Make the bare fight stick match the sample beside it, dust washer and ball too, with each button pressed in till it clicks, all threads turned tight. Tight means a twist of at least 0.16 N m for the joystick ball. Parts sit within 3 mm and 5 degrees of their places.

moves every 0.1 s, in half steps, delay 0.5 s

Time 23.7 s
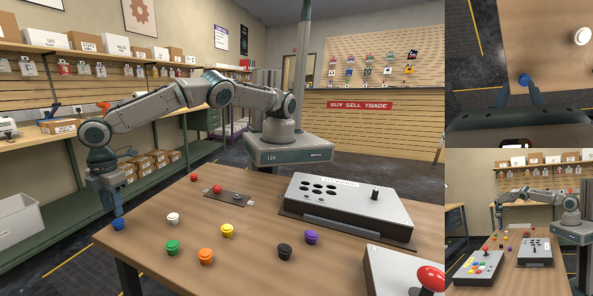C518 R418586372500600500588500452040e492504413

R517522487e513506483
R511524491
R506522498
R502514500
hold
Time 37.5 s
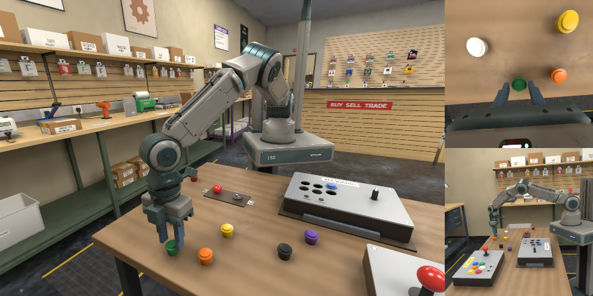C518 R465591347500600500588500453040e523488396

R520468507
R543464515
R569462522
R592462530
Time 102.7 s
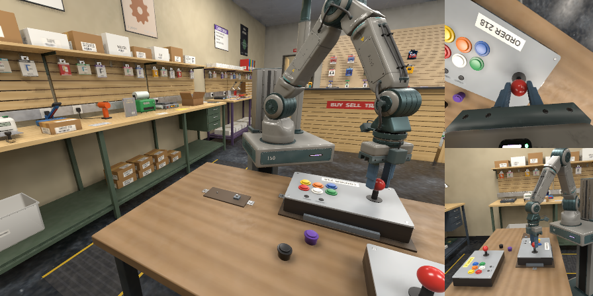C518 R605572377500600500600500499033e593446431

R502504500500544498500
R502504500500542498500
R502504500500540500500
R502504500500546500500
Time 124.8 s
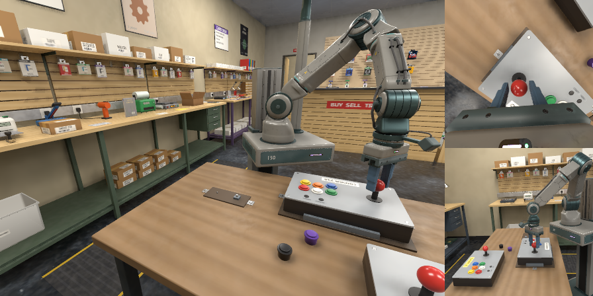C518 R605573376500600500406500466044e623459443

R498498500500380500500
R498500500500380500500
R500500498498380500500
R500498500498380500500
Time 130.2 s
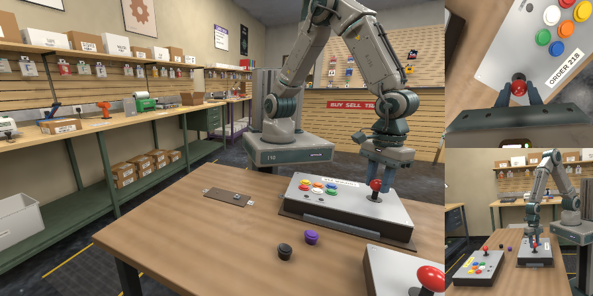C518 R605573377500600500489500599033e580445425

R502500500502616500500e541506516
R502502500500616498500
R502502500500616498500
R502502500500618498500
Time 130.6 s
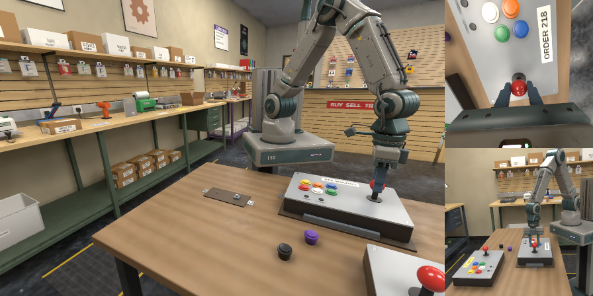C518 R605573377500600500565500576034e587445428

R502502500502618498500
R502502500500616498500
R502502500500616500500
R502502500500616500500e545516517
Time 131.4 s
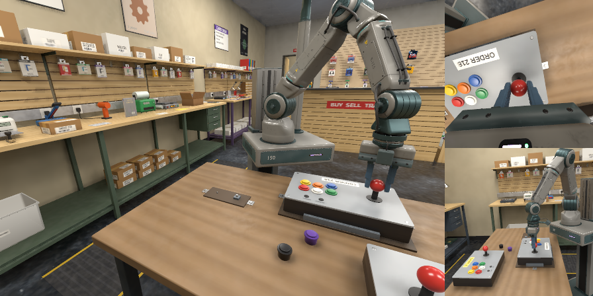C518 R605573377500600500572500431033e601448434

R502502500502596500500e541524514
R502502500500576498500
R502502500500554498500
R502502500500538500500
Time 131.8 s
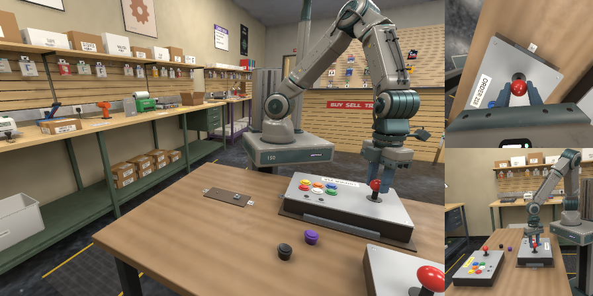C518 R605573377500600500498500400033e610451437

R500502502502522500500
hold
hold
R500502502500512500500
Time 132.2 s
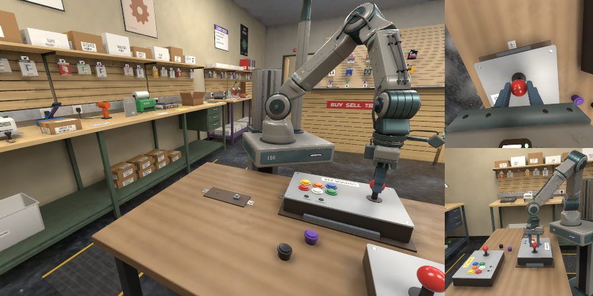C518 R605573377500600500437500423034e617455440

R500502502500522500500
R500502504502528500500
R500502504502528500500
R500502504502518500500
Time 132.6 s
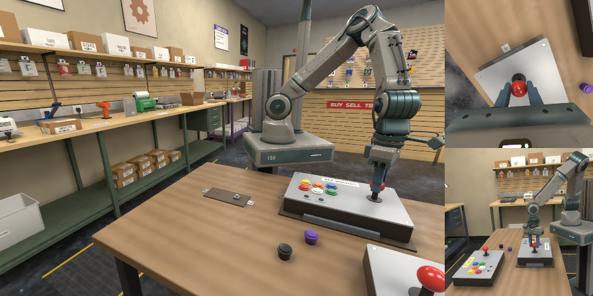C518 R605573376500600500424500435034e619456441

R502502502500508500500
hold
hold
R500500500
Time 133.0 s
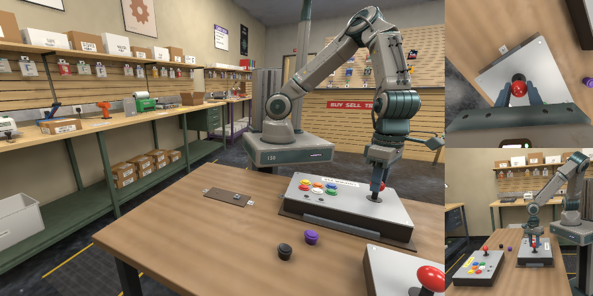C518 R605573376500600500416500445033e620457441

hold
hold
hold
hold
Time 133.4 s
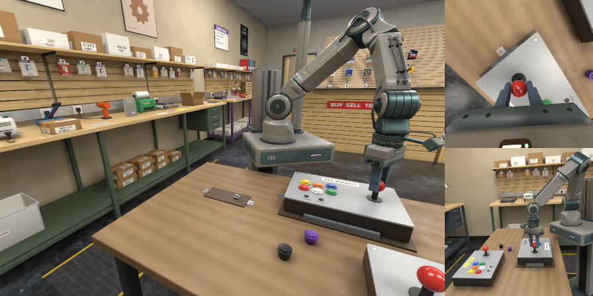C518 R605573376500600500412500452033e621458442

hold
hold
hold
R500500500500500500519
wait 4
R500494500
R500484502
R500468502
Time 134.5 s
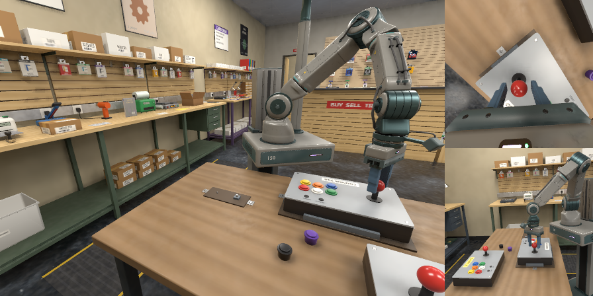C518 R605573376500600500412500452052e621458442

R500452504
R497440512
R489432525
R484442537
R481460543
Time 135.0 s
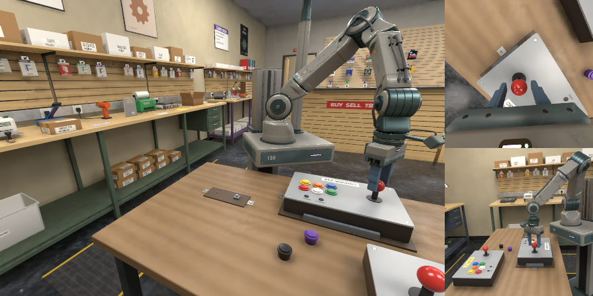C518 R605571376500600500412500452052e621457442

R484478537
R488488527
R493496516
hold
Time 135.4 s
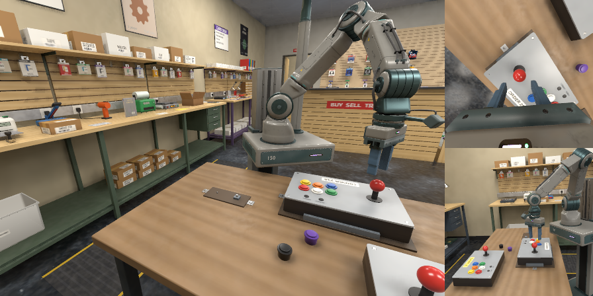C518 R604559380500600500412500452052e617451449

hold
hold
hold
hold
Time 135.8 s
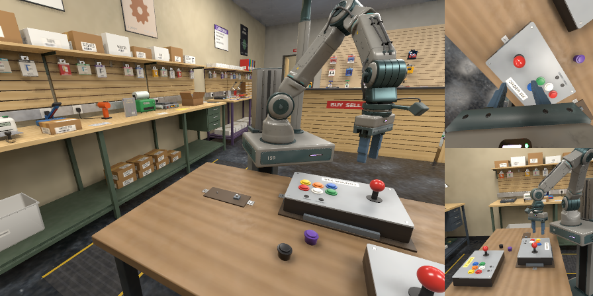C518 R601555386500600500412500452052e611445457

hold
hold
hold
hold
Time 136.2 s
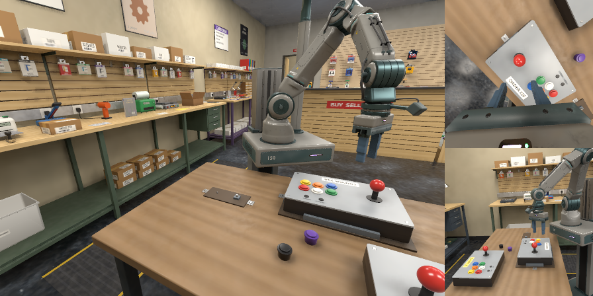C518 R601555387500600500412500452052e611444457

hold
hold
hold
hold
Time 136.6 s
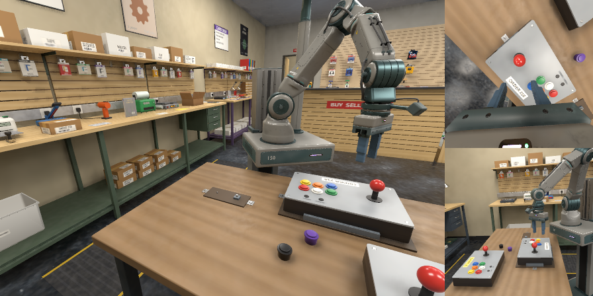C518 R601555387500600500412500452052e611444457

done
